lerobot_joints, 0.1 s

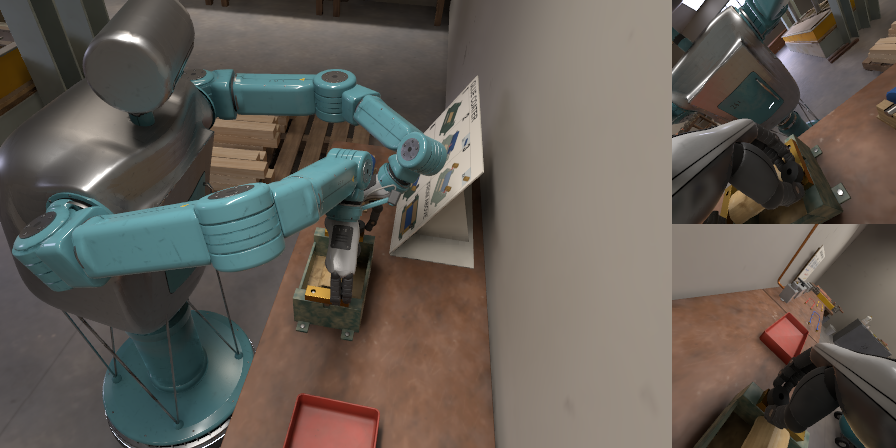R joints 128 5 -113 89 104 -107 165, 507 -92 113, 0 0 -100, 1 -100 0, 25, tips 16 25 124, 24 64 126, 7 65 125. L joints 108 13 -90 64 126 -110 -115, 504 83 114, -1 -1 -100, 99 13 -1, 26, tips 15 -23 125, 24 -64 126, 6 -63 125. Torso joints 167. Base. Camera 581 -613 767, -13 72 -68, 98 19 2
{"right_j1.pos": 127.6, "right_j2.pos": 5.0, "right_j3.pos": -113.0, "right_j4.pos": 89.2, "right_j5.pos": 104.4, "right_j6.pos": -106.7, "right_j7.pos": 165.3, "right_grip.pos": 26, "right_thumb_x.pos": 15.5, "right_thumb_y.pos": 24.5, "right_thumb_z.pos": 124.2, "right_index_x.pos": 23.8, "right_index_y.pos": 63.7, "right_index_z.pos": 125.7, "right_middle_x.pos": 6.6, "right_middle_y.pos": 64.9, "right_middle_z.pos": 125.4, "left_j1.pos": 108.2, "left_j2.pos": 13.3, "left_j3.pos": -90.0, "left_j4.pos": 64.5, "left_j5.pos": 125.9, "left_j6.pos": -109.7, "left_j7.pos": -114.7, "left_grip.pos": 27, "left_thumb_x.pos": 15.4, "left_thumb_y.pos": -22.8, "left_thumb_z.pos": 124.5, "left_index_x.pos": 23.9, "left_index_y.pos": -64.3, "left_index_z.pos": 125.9, "left_middle_x.pos": 6.0, "left_middle_y.pos": -63.3, "left_middle_z.pos": 125.3, "t1.pos": 166.9, "forward.pos": 0.0, "left.pos": 0.0, "turn_left.pos": 0.0}

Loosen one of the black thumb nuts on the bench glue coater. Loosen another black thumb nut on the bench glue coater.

{"right_j1.pos": 130.2, "right_j2.pos": 7.6, "right_j3.pos": -113.3, "right_j4.pos": 98.5, "right_j5.pos": 97.2, "right_j6.pos": -101.8, "right_j7.pos": 154.9, "right_grip.pos": 7, "right_thumb_x.pos": 17.1, "right_thumb_y.pos": 46.7, "right_thumb_z.pos": 118.2, "right_index_x.pos": 22.8, "right_index_y.pos": 55.2, "right_index_z.pos": 123.1, "right_middle_x.pos": 6.0, "right_middle_y.pos": 56.2, "right_middle_z.pos": 121.8, "left_j1.pos": 107.4, "left_j2.pos": 19.2, "left_j3.pos": -88.2, "left_j4.pos": 70.1, "left_j5.pos": 127.8, "left_j6.pos": -100.7, "left_j7.pos": -99.8, "left_grip.pos": 8, "left_thumb_x.pos": 16.4, "left_thumb_y.pos": -41.3, "left_thumb_z.pos": 120.5, "left_index_x.pos": 22.9, "left_index_y.pos": -55.8, "left_index_z.pos": 123.4, "left_middle_x.pos": 6.0, "left_middle_y.pos": -58.2, "left_middle_z.pos": 122.8, "t1.pos": 166.6, "forward.pos": 0.0, "left.pos": 0.0, "turn_left.pos": 0.0}
